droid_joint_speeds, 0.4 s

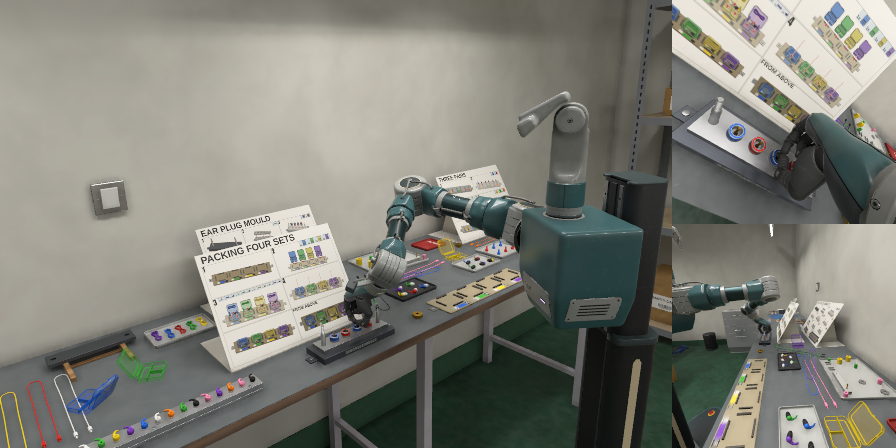R joints 101 47 -116 121 57 -96 132, 488 -201 45, 2 -3 -100, 58 -81 3, 0, tips 18 37 106, 19 52 108, 7 45 63, -10 43 56, -22 42 51. Torso joints 609. Base. Camera 542 991 668, -1 -96 -27, -100 2 -5

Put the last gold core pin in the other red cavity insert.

[0.00, 0.00, 0.00, 0.00, 0.00, 0.00, 0.00, 0.92, 0.000, -0.011, 0.001, -0.002, 0.027, 0.000, 0.000, -0.003, 0.024, 0.000, -0.007, 0.019, 0.001, -0.004, 0.013, 0.000, 0.000, 0.000, 0.000]
